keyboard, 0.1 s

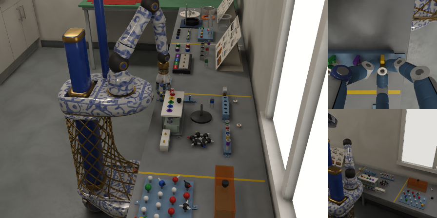R -19 1129 1873, -1 100 -1, -81 0 59, 11, tips 0 -13 147, 11 7 147, -12 7 147. Base. Camera 1173, -1 55 83, 100 1 0

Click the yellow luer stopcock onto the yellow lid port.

> x11 thumb 0 4 -2 index -5 -3 -3 middle 5 -3 -3
